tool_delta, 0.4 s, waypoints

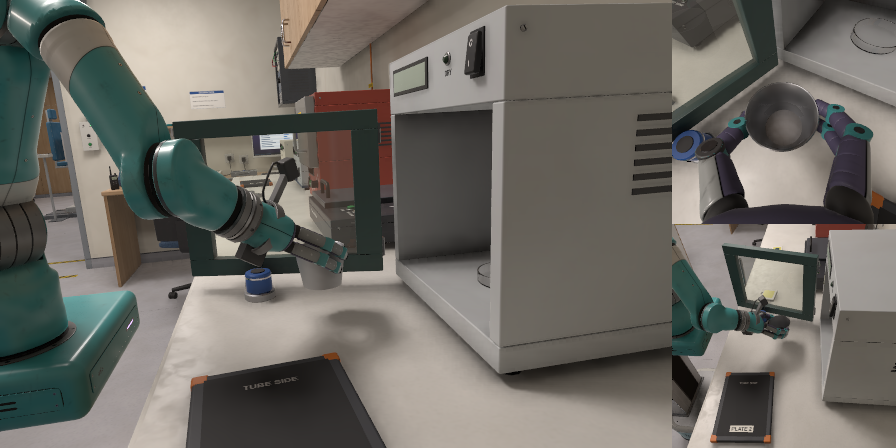R -32 165 579, 61 55 57, 68 0 -73, 56, tips 0 -38 122, 10 34 123, -10 32 123. Camera 251, -1 21 98, 100 6 0

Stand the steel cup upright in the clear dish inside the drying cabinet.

R573605572478501515485t500518497i500483498m500487498
